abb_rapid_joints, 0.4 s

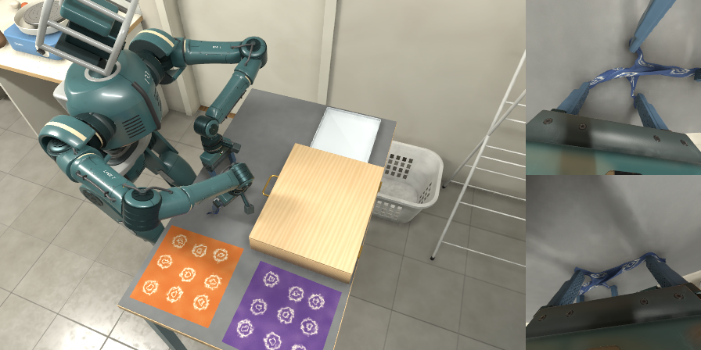R joints 95 21 -115 90 -60 69 -100, 396 -45 16, -36 15 -92, -39 -92 0, 110. L joints 90 24 -109 125 -114 75 -88, 339 44 15, 21 -4 -98, -24 -97 -1, 82. Torso joints 351. Base. Camera 827 -661 1091, -27 55 -79, 92 38 -5
T_ROB_R: MoveAbsJ [95.0,20.9,-115.4,89.8,-59.7,68.8,-99.8], vmax, fine, tool0;
T_ROB_R: g_MoveTo 110.0;
T_ROB_L: MoveAbsJ [89.9,24.4,-108.6,125.2,-113.5,75.3,-88.4], vmax, fine, tool0;
T_ROB_L: g_MoveTo 81.8;
Set_torso [351.4];
Set_base [0.0,0.0,0.0];

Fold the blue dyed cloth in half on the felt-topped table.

T_ROB_R: MoveAbsJ [95.8,17.9,-116.4,89.1,-63.5,67.7,-100.0], vmax, fine, tool0;
T_ROB_L: MoveAbsJ [88.8,21.8,-108.7,125.3,-113.5,77.0,-84.2], vmax, fine, tool0;
T_ROB_L: g_MoveTo 83.3;
Set_torso [350.4];
Set_base [0.1,0.0,0.0];
